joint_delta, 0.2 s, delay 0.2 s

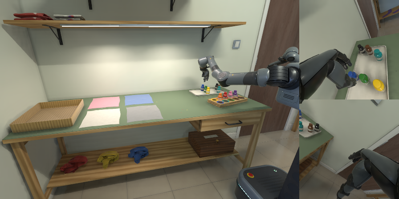R joints 29 61 -8 133 55 -100 48, 520 -249 205, 0 0 -100, 100 0 0, 96, tips 17 -13 122, 29 106 123, 6 107 125, -18 107 121. L joints 62 40 -22 59 71 -79 -28, 744 258 134, -1 -2 -100, -72 70 -1, 40, tips 17 -18 124, 26 -75 125, 6 -74 125, -13 -41 67. Torso joints 530. Base. Camera -601 1061 489, 92 -16 -36, -17 -98 -2

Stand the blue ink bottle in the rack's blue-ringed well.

R500500500500501500500500 L562433470317476586446499t500500500i500500500m500500500r500500500
